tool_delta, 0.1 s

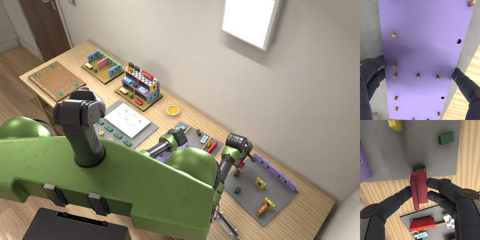R 305 1265 798, 0 100 0, -76 0 -65, 18, tips 0 -18 144, 12 17 146, -12 18 146. L -50 1355 901, 4 100 7, -86 0 51, 99, tips 0 57 146, 12 -59 147, -12 -59 147. Base. Camera 2233, 1 76 65, 100 -1 0

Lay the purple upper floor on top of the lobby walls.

R481507499500500498485t500519492i500482493m500483493 L496504450500499496485t500473500i500523501m500523501
